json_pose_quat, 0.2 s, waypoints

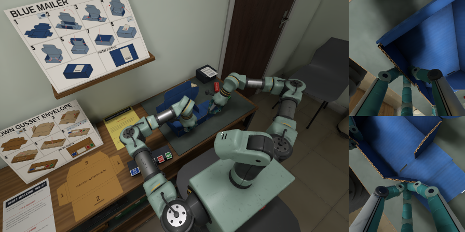R 454 -276 55, 13 42 -90, 33 -87 -36, 0, tips 0 -6 146, 6 5 147, -7 5 147. L 428 -98 53, 8 -17 -98, 100 4 7, 0, tips 0 10 146, 4 -3 146, -5 -3 146. Base. Camera -42 234 862, 57 -29 -77, -52 -85 -6
{"right": {"position": [0.454, -0.276, 0.055], "rotation": [0.204, -0.962, -0.151, -0.099], "gripper": 0.000, "thumb": [0.000, -0.006, 0.146], "index": [0.006, 0.005, 0.147], "middle": [-0.007, 0.005, 0.147]}, "left": {"position": [0.428, -0.098, 0.053], "rotation": [0.088, 0.691, 0.716, -0.035], "gripper": 0.000, "thumb": [0.000, 0.010, 0.146], "index": [0.004, -0.003, 0.146], "middle": [-0.005, -0.003, 0.146]}, "base": [0.000, 0.000, 0.000]}

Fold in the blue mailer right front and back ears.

{"right": {"position": [0.477, -0.253, 0.057], "rotation": [0.201, -0.966, -0.151, -0.054], "thumb": [0.000, -0.003, 0.145], "index": [0.002, 0.003, 0.144], "middle": [-0.002, 0.003, 0.145]}, "left": {"position": [0.430, -0.098, 0.047], "rotation": [0.088, 0.691, 0.717, -0.034], "gripper": 0.044, "thumb": [0.000, -0.020, 0.124], "index": [-0.032, 0.018, 0.108], "middle": [0.029, 0.017, 0.110]}}
